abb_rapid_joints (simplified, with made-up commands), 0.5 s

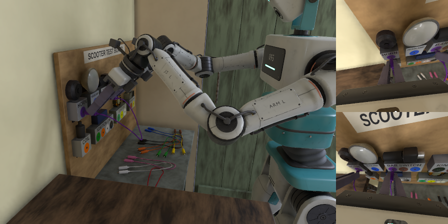R joints 75 11 -61 77 37 -78 69, 692 -7 1070, 70 16 -70, -9 -95 -31, 12. L joints 63 12 -33 79 22 -91 22, 709 157 1068, 66 -1 -75, -10 -99 -7, 12. Torso joints 392. Base. Camera 433 871 1320, 6 -94 -33, -100 -7 3
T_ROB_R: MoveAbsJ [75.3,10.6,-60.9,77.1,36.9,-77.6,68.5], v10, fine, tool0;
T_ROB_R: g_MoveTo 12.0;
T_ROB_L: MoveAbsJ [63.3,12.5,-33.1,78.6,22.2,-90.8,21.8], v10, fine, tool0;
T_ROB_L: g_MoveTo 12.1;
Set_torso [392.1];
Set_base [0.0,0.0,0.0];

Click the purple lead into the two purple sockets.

T_ROB_R: MoveAbsJ [76.4,8.3,-60.4,69.2,37.8,-73.9,64.6], v80, fine, tool0;
T_ROB_R: g_MoveTo 0.0;
T_ROB_L: MoveAbsJ [66.0,10.3,-33.5,70.1,21.8,-85.9,19.8], v80, fine, tool0;
T_ROB_L: g_MoveTo 0.0;
Set_base [-0.3,0.0,0.0];
